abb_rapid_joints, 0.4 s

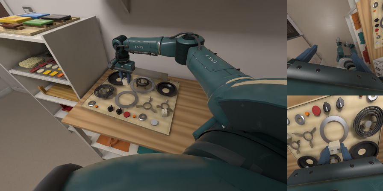R joints 89 33 -97 62 -87 82 -97, 591 -255 157, 0 1 -100, 81 58 1, 33. L joints -4 133 35 104 139 -102 34, 328 296 493, 0 0 -100, 0 -100 0, 110. Torso joints 495. Base. Head -34 46. Camera 96 -46 564, 58 -39 -72, -56 -83 0
T_ROB_R: MoveAbsJ [88.9,33.3,-97.0,62.2,-87.1,82.4,-96.6], vmax, fine, tool0;
T_ROB_R: g_MoveTo 33.1;
T_ROB_L: MoveAbsJ [-3.8,132.6,35.3,103.6,139.4,-101.5,34.4], vmax, fine, tool0;
T_ROB_L: g_MoveTo 110.0;
Set_torso [494.5];
Set_base [0.0,0.0,0.0];
Set_head [-34.3,45.7];

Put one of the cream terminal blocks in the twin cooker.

T_ROB_R: MoveAbsJ [88.9,33.6,-97.0,62.6,-87.2,82.4,-96.5], vmax, fine, tool0;
T_ROB_R: g_MoveTo 23.5;
T_ROB_L: MoveAbsJ [-3.6,132.7,35.4,103.8,139.5,-101.5,34.6], vmax, fine, tool0;
Set_base [-21.4,-15.6,0.5];
